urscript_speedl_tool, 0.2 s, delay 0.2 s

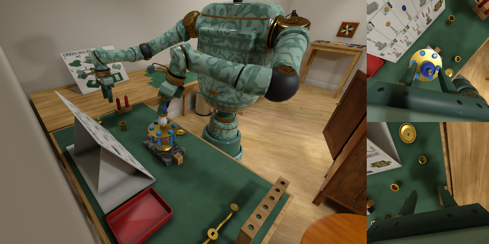R -387 412 850, -2 100 -1, -69 -1 73, 54. L -68 327 598, -33 94 10, 29 0 96, 54. Base. Camera 546, 1 54 84, 100 -3 0

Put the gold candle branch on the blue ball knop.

speedl(in_tool([0.000, 0.000, 0.000, 0.00, 0.00, 0.00]), a=5) # right
rq_move(130) # right
speedl(in_tool([0.001, 0.002, -0.035, 0.00, 0.00, 0.00]), a=5) # left
rq_move(126) # left
set_base([0.000, 0.000, 0.00])
